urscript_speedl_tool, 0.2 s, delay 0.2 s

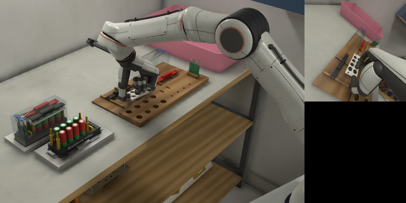R -38 799 1271, -6 100 -7, 63 9 77, 16, tips 24 40 155, 24 93 156, 9 61 92, -14 58 83, -30 59 74. Camera 1604, 2 54 84, 100 -4 0

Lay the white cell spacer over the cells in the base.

speedl(in_tool([-0.074, -0.077, -0.072, -0.14, 0.01, 0.00]), a=5)
rq_move(253)
set_thumb([0.000, 0.000, 0.000])
set_index([0.000, 0.000, 0.000])
set_middle([0.000, 0.006, -0.006])
set_ring([-0.003, 0.005, -0.005])
set_little([0.000, 0.000, 0.000])
